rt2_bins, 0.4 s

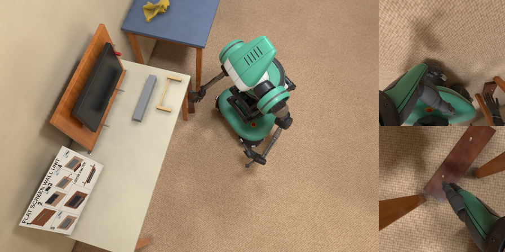R 369 -312 132, 50 54 -67, -15 -71 -68, 29, tips 55 104 74, 26 143 97, 4 153 102, -17 145 97, -40 123 85. L 272 264 279, -7 -96 -27, 10 -27 96, 96, tips 15 12 123, 21 -106 124, 4 -106 125, -13 -106 122, -28 -104 102. Base. Camera 932 537 2302, -18 -31 -93, -84 54 -2

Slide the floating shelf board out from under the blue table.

0 128 128 128 128 128 128 175 128 128 128 128 128 128 128 128 128 128 128 128 128 128 128 128 128 128 128 128 128 0 128 128 128 128 128 128 128 128 128 128 128 128 128 128 128 85 59 172
